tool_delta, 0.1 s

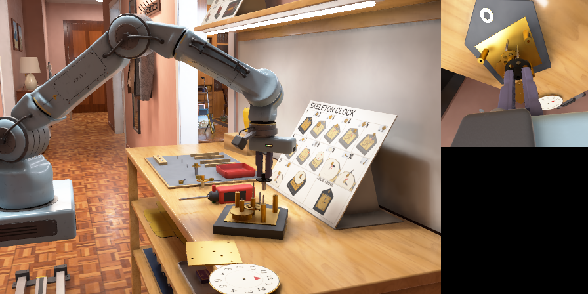R 100 259 1053, 0 100 0, 89 0 -45, 10. Base. Camera 387, 0 19 98, 100 0 0

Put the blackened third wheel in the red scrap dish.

R520487476500500500490
